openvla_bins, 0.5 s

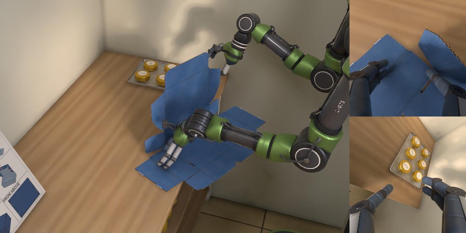R 154 -209 1902, -58 30 76, -16 -95 26, 60, tips 0 -39 145, 12 38 146, -12 38 147. L -34 133 1645, -55 67 50, 11 -54 84, 78, tips 0 47 145, 12 -48 147, -12 -47 146. Base. Camera 1094, 4 -81 -59

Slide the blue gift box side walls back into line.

128 128 128 128 128 128 122 128 128 128 128 128 128 128 128 128 124 140 111 131 97 105 156 128 130 129 128 128 128 128 127 129 128 128 128
